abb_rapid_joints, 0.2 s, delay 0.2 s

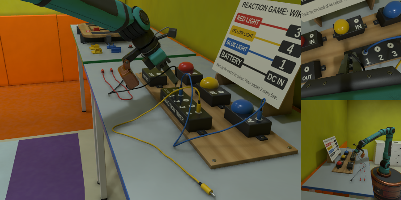R joints -26 -4 116 -33 44 -120, 665 201 94, 58 -14 -81, -24 -97 0, 10. Camera 174 -626 418, 41 83 -39, 90 -44 1
MoveAbsJ [-26.1,-4.3,115.9,-33.5,43.9,-120.5], vmax, fine, tool0;
g_MoveTo 10.4;

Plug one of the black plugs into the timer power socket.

MoveAbsJ [-26.9,-4.5,117.8,-39.1,41.7,-115.1], vmax, fine, tool0;
g_MoveTo 0.5;
